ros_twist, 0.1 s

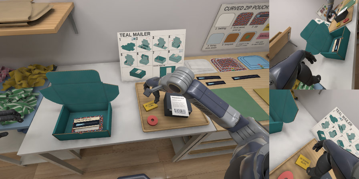R 482 -137 928, 2 -1 -100, 94 33 2, 64, tips 15 7 124, 24 86 125, 6 86 125, -10 40 66, -21 39 60. L 362 421 976, 37 -9 -93, -68 65 -33, 48, tips 15 -15 124, 24 -78 126, 7 -78 125, -10 -41 66, -21 -39 59. Base. Head -7 49. Camera 110 -8 1411, 65 -8 -75, -12 -99 0

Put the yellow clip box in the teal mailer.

right_twist: {linear: {x: 0.002, y: 0.004, z: -0.212}, angular: {x: 0.00, y: 0.00, z: 0.00}}
right_gripper: {position: 0.062}
right_thumb: {thumb_x: -0.001, thumb_y: 0.022, thumb_z: 0.000}
right_index: {index_x: 0.000, index_y: -0.022, index_z: 0.000}
right_middle: {middle_x: 0.000, middle_y: -0.022, middle_z: 0.000}
right_ring: {ring_x: 0.000, ring_y: 0.000, ring_z: 0.000}
right_little: {little_x: 0.000, little_y: 0.000, little_z: 0.000}
left_twist: {linear: {x: 0.000, y: 0.000, z: 0.000}, angular: {x: 0.00, y: 0.00, z: 0.00}}
left_gripper: {position: 0.048}
left_thumb: {thumb_x: 0.000, thumb_y: 0.000, thumb_z: 0.000}
left_index: {index_x: 0.000, index_y: 0.000, index_z: 0.000}
left_middle: {middle_x: 0.000, middle_y: 0.000, middle_z: 0.000}
left_ring: {ring_x: 0.000, ring_y: 0.000, ring_z: 0.000}
left_little: {little_x: 0.000, little_y: 0.000, little_z: 0.000}
cmd_vel: {linear: {x: 0.000, y: 0.000}, angular: {z: 0.00}}
head: {pan: 0.00, tilt: 0.00}
